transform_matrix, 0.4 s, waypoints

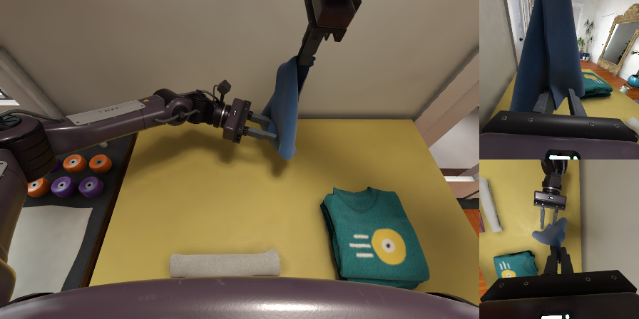R 540 -127 1160, 14 10 -99, 99 -1 14, 6. L 523 -86 960, -22 -96 -17, -97 23 0, 34. Base. Head 0 56. Camera 128 0 1417, 55 0 -83, 0 -100 0
right matrix: -0.008 0.990 0.138 0.540 0.995 -0.006 0.098 -0.127 0.097 0.139 -0.986 1.160; gripper: 0.006
left matrix: -0.041 -0.974 -0.224 0.523 -0.168 0.227 -0.959 -0.086 0.985 -0.002 -0.173 0.960; gripper: 0.034
base: 0.000 0.000 0.000
head: 0.000 0.979

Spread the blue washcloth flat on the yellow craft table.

right matrix: -0.009 0.990 0.138 0.540 0.995 -0.005 0.097 -0.126 0.096 0.138 -0.986 1.160
left matrix: -0.043 -0.973 -0.225 0.523 -0.166 0.229 -0.959 -0.086 0.985 -0.004 -0.172 0.960
base: 0.001 0.000 0.000
